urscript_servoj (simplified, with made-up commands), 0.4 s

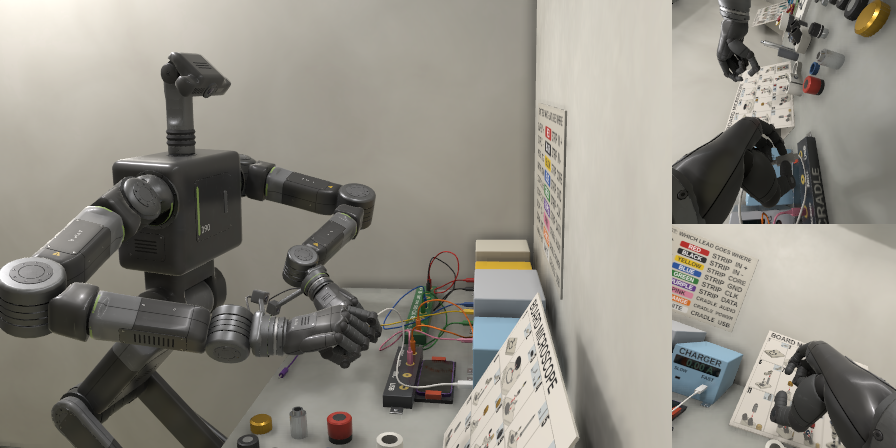R joints 34 76 -49 104 -70 -11 161, 557 -338 937, 64 41 -65, 71 0 70, 15, tips 17 26 106, 17 68 108, 7 44 74, -10 40 66, -21 39 59. L joints 80 8 -106 104 8 -67 49, 470 -121 843, 62 12 -77, -43 88 -21, 2, tips 18 -34 106, 20 -57 109, 6 -45 63, -10 -43 56, -22 -42 51. Torso joints 263. Base. Camera 841 -1206 1339, -35 91 -21, 94 34 -5
right: servoj([0.5987, 1.3181, -0.8614, 1.8138, -1.2191, -0.1873, 2.8090])
right: rq_move(215)
right: set_thumb([0.017, 0.026, 0.106])
right: set_index([0.017, 0.068, 0.108])
right: set_middle([0.007, 0.044, 0.074])
right: set_ring([-0.010, 0.040, 0.066])
right: set_little([-0.021, 0.039, 0.059])
left: servoj([1.3904, 0.1348, -1.8432, 1.8089, 0.1467, -1.1619, 0.8580])
left: rq_move(250)
left: set_thumb([0.018, -0.034, 0.106])
left: set_index([0.020, -0.057, 0.109])
left: set_middle([0.006, -0.045, 0.063])
left: set_ring([-0.010, -0.043, 0.056])
left: set_little([-0.022, -0.042, 0.051])
set_torso([0.263])
set_base([0.000, 0.000, 0.0000])

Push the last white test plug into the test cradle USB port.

right: set_index([0.017, 0.068, 0.107])
left: servoj([1.4354, 0.0720, -1.9401, 1.6508, 0.0459, -1.0412, 0.7194])
left: rq_move(255)
left: set_thumb([0.020, -0.043, 0.102])
left: set_index([0.020, -0.048, 0.104])
left: set_middle([0.006, -0.045, 0.062])
left: set_little([-0.021, -0.041, 0.051])
